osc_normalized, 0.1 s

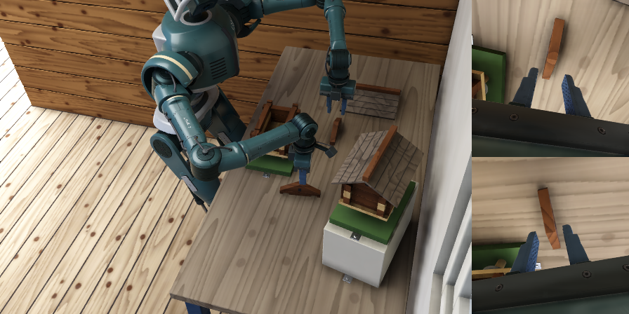R 475 -184 91, -1 0 -100, 29 -96 0, 36. L 467 119 116, 0 0 -100, 99 17 0, 36. Base. Camera 924 -1248 1359, -38 59 -71, 88 47 -8

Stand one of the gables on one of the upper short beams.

[0.000, 0.000, 0.000, 0.000, 0.000, 0.000, 0.34, 0.002, 0.005, -0.038, 0.000, 0.000, 0.000, 0.34, 0.000, 0.000, 0.000]
